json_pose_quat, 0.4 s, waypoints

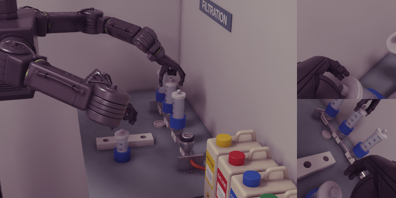R 388 -62 140, 0 0 -100, 92 38 0, 64, tips 12 1 105, 20 78 106, 6 77 105, -8 34 55, -18 33 49. L 606 118 199, 0 0 -100, -100 2 0, 63, tips 13 -1 105, 20 -77 105, 5 -77 106, -8 -33 54, -18 -33 48. Base. Camera 203 -1435 846, 18 90 -41, 98 -20 0
{"right": {"position": [0.388, -0.062, 0.140], "rotation": [0.001, -0.555, -0.832, 0.002], "gripper": 0.064, "thumb": [0.012, 0.001, 0.105], "index": [0.020, 0.078, 0.106], "middle": [0.006, 0.077, 0.105], "ring": [-0.008, 0.034, 0.055], "little": [-0.018, 0.033, 0.049]}, "left": {"position": [0.606, 0.118, 0.199], "rotation": [0.001, -0.699, 0.715, -0.001], "gripper": 0.063, "thumb": [0.013, -0.001, 0.105], "index": [0.020, -0.077, 0.105], "middle": [0.005, -0.077, 0.106], "ring": [-0.008, -0.033, 0.054], "little": [-0.018, -0.033, 0.048]}, "base": [0.000, 0.000, 0.000]}

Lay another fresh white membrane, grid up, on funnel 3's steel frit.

{"right": {"middle": [0.006, 0.078, 0.105]}, "left": {"position": [0.566, 0.138, 0.244], "rotation": [0.014, -0.742, 0.670, -0.011], "index": [0.019, -0.078, 0.105], "ring": [-0.008, -0.033, 0.055], "little": [-0.017, -0.033, 0.049]}}
